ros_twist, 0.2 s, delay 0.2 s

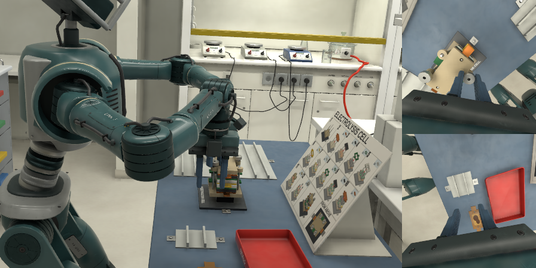R 356 -258 171, 0 0 -100, 99 -13 0, 42. L 419 5 125, 0 1 -100, -93 -36 0, 24. Base. Camera 128 -1343 619, 17 94 -29, 99 -16 5

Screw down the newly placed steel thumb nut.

right_twist: {linear: {x: 0.000, y: 0.000, z: 0.000}, angular: {x: 0.00, y: 0.00, z: 0.00}}
right_gripper: {position: 0.042}
left_twist: {linear: {x: 0.000, y: 0.000, z: 0.000}, angular: {x: 0.00, y: 0.00, z: 0.00}}
left_gripper: {position: 0.039}
cmd_vel: {linear: {x: 0.000, y: 0.000}, angular: {z: 0.00}}
